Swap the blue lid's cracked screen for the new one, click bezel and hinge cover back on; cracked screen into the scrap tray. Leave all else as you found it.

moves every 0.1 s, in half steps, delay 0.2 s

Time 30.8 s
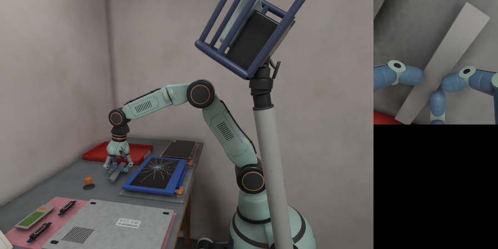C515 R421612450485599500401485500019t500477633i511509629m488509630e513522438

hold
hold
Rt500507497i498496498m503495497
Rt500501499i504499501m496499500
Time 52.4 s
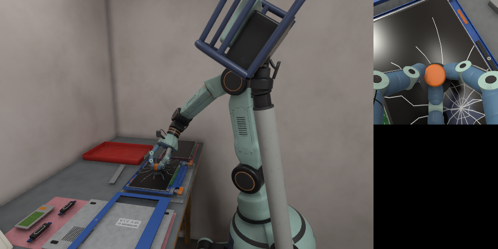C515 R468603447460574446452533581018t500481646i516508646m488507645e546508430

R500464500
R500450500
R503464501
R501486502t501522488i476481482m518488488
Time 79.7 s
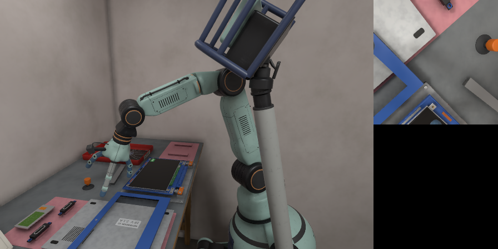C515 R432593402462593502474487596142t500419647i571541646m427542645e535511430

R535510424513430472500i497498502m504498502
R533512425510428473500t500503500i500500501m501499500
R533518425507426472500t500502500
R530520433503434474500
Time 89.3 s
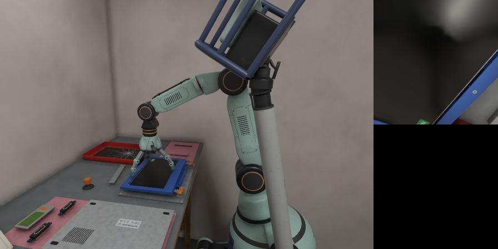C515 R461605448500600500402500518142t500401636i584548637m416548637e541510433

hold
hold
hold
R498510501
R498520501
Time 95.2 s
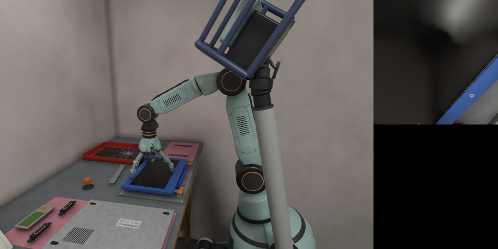C515 R461606448500600500402500517142t500405638i583548637m416548637e540510433

Rm499501499
hold
R500510500
R503520501501498502500
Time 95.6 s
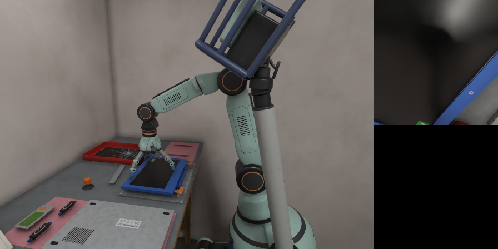C515 R461605448500600500402500518142t500401635i586550635m414549635e540510433

R503520501
R502514499
R499508498500498500500
R499506498501496497500i499499500
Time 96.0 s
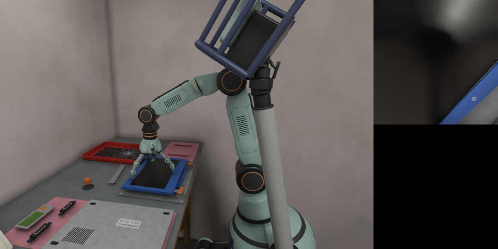C515 R461608448499600500401499517142t500401635i586550635m414550635e540510434

R499506498502496499500
R499506498500496500500t500501501
R500504500m502501501
R499504503502500499500t500501502i500498501
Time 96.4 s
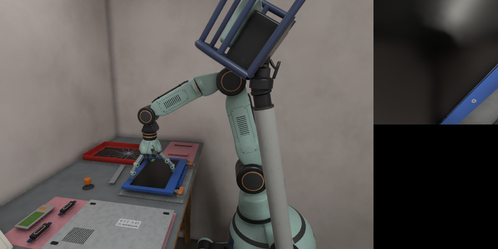C515 R461609448499600500401499515142t500400634i586551634m413549635e540510434

R502506499m503501501
R504506498500500500500t500502502i500498501
R502510499
R500516500
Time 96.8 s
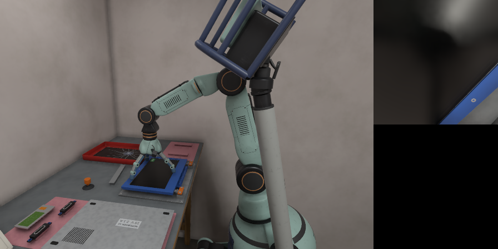C515 R461609448499600500401499516142t500399635i587550634m413550635e540510434

R500520500m502499501
R500524500t500503502i498498502
hold
R502520499t500504503m503499502
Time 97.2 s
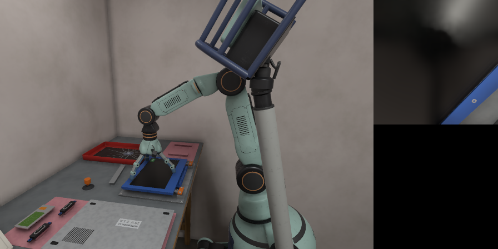C515 R461609448499600500401499516142t500398634i588550634m413550634e539510434

R502508499t500505503i497498503
R504494498
R505484497500500500500t500505502i496498503
R508478498500502500500m501499501
R504484500t500499499i500501500m499500500
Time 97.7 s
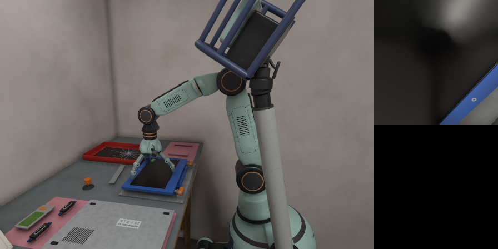C515 R461608448500600500401500516142t500402636i586549636m415550635e540510434

Rt500497498i502502498m498500499
R500498500
Rt500498499
Rt500504504i494496505m505497505
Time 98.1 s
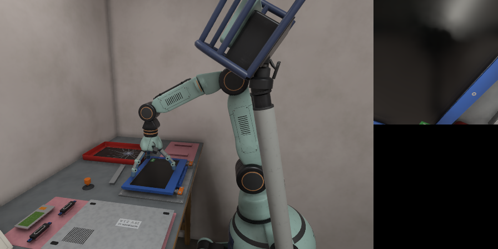C515 R462605448500600500401500517142t500402635i585549636m414550635e542509433

R498496501t500510508i489494509m510494509
R498492501t500511508m511494508
R500492500t500512508i489494508m512493508
Rt500511505i495497504m507496504
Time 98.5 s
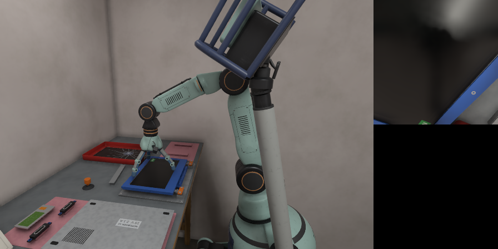C515 R462604448500600500401500517142t500407640i580546641m419546640e542509433

Ri494496503
Rt500501500i495497501m504498501
hold
R500506500t500499500
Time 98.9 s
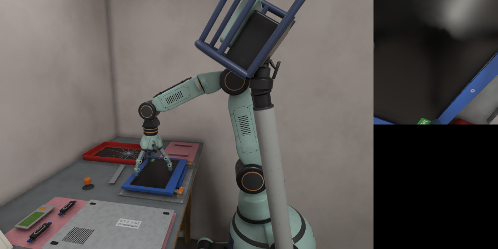C515 R462604448500600500401500517142t500420647i572541646m428542646e542509433

R500512500t500500501i498499501m503498501
R500512500t500508503i489494504m511493504
R500508500t500503500i501500500m500500501
R500504500m498501499
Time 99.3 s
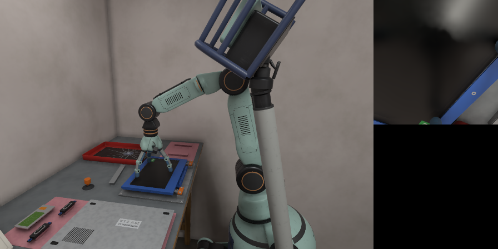C515 R462605448500600500401500517142t500418647i568539647m432539647e542509433

Ri506503498
hold
hold
Rt500495499i506504498m496503499
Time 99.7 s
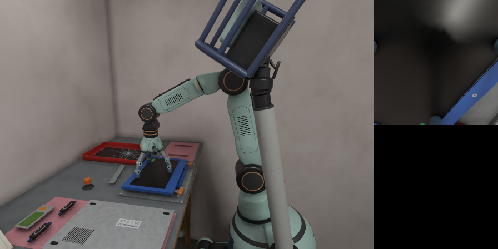C515 R462606448500600500401500517142t500421647i569539647m432539647e541509433

Rt500494498i507504497m495503498
Rt500494498m495503498
Rt500495498i503502498m495503498
Ri504503498
Ri505505497m497503499
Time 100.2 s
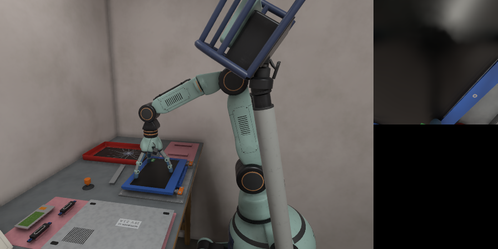C515 R462606448500600500401500517142t500416645i574542645m428541645e541509433

Ri501501499m498501499
Ri499499500m499500500
Ri498498501m500499500
Ri499499501
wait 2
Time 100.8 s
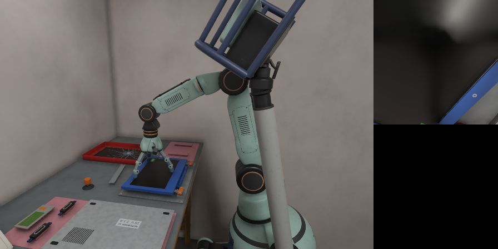C515 R462606448500600500401500517142t500412644i577544644m424544644e541509433

R498504501
R498506501
R500504500500498500500
R499504498m501501500
R499504498502498499500i499499500
Rm502502501
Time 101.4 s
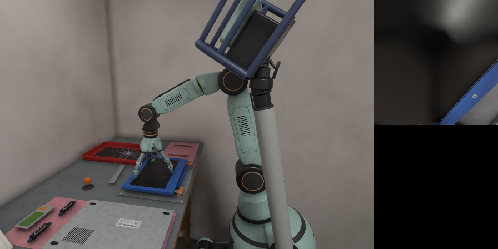C515 R462607448499600500401499517142t500412644i577544644m423543644e541509433

hold
Ri498498502m503502502
R498502501t500506503i494497504m506496503
hold
R500502500i494497503
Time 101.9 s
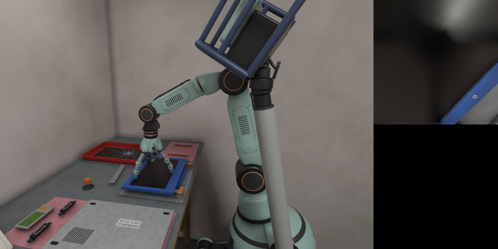C515 R462607448499600500401499516142t500412644i577544643m424544644e541509433

Rt500498499i493497503m505498502
R500500500t500504501i486492506m513493505
R500498500499502498500t500513503i475486508m524487507
R501494502t500523506i464479508m535480507
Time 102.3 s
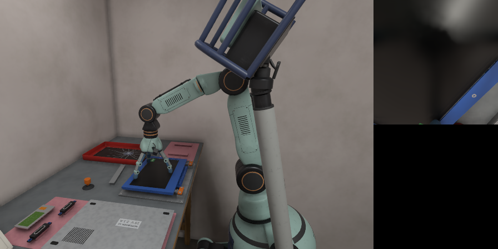C515 R462606448499600500401499515142t500417646i575543645m426542645e541509433

R503492501t500518504i470483505m527484504
R500490500501502497500t500490498i514508495m484509495
R498494501i528516492m472516493
Rt500484496i525515494m475515494
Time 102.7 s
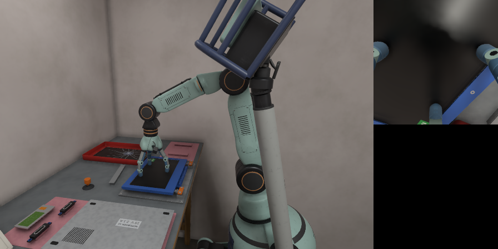C515 R462605448499600500401499516098t500436651i547527653m455526653e542509433

Ri509505496
Rm498501499
Rt500498499i501500499m498501499
Rt500486492i512507492m488507492
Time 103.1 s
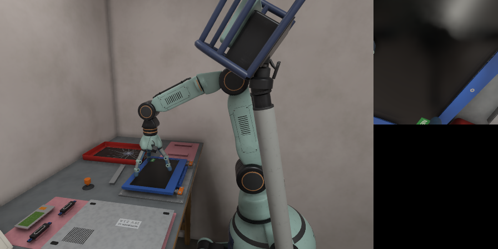C515 R462604448500600500401500517142t500419647i571541647m430541647e542509433

R500502500t500481488i515509489m485509488
R500504500
R500504500t500493494
Rt500498498
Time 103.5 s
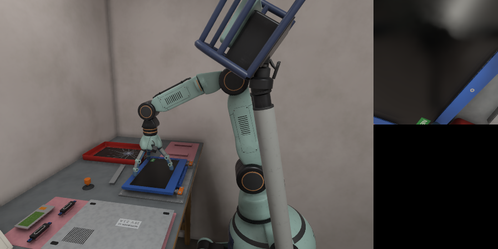C515 R462604448500600500401500517142t500408641i579545641m421545642e542509433

hold
hold
hold
R497512499
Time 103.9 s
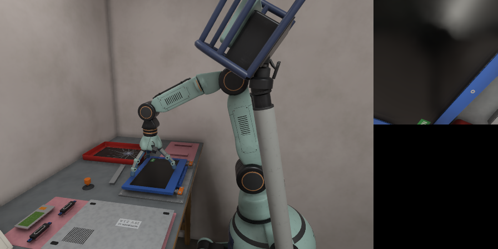C515 R462604448500600500401500517142t500400635i586550635m414550635e542509433

R497524499
R497524499
R500518500
R500516500
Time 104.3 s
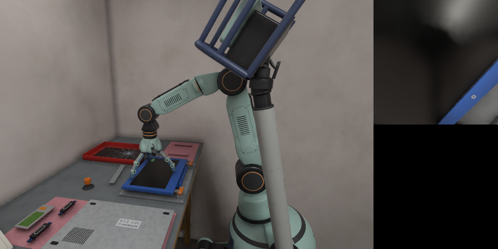C515 R461608448500600500401500517142t500400635i586550635m414550635e540510433

R500518500
R500522500
R500524500t500502501
R500524500m500500501
